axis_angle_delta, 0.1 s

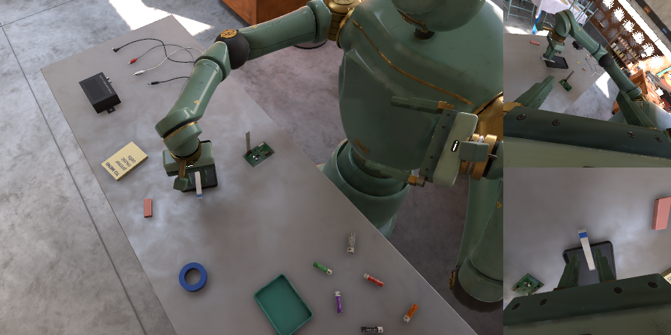R 651 -136 897, 0 0 -100, 91 -41 0, 27. L 372 130 1159, 33 -89 -30, -79 -44 43, 110. Camera 749 278 1614, -28 -43 -86, -82 57 -2

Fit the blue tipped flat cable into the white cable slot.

right position: 0.0 0.0 0.6; rotation: 0.43 -0.90 -0.01 0.1; gripper: 2.8
left position: 0.0 0.0 0.0
